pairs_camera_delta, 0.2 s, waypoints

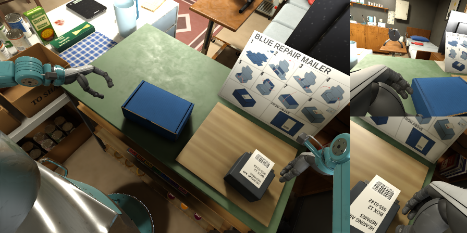R 339 185 603, -51 69 51, 60 -15 79, 22, tips 15 28 124, 21 65 126, 4 65 126. L -252 -97 703, 65 60 47, -38 78 -49, 43, tips 15 -18 124, 21 -75 125, 4 -76 125. Base. Camera 720, 9 -50 -86

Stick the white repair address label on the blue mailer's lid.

R: position x=+0 y=+1 z=+0 rotation rx=+0.8 ry=+0.0 rz=-0.2 grip=-1 thumb thumb_x=+0 thumb_y=-1 thumb_z=+1 index index_x=+0 index_y=+1 index_z=+0 middle middle_x=+0 middle_y=+0 middle_z=+0 | L: position x=+0 y=+0 z=+0 grip=+1 thumb thumb_x=+0 thumb_y=-1 thumb_z=+0 index index_x=+0 index_y=+0 index_z=+0 middle middle_x=+0 middle_y=+0 middle_z=+0 | base forward=+5 left=-18 turn_left=+5.4
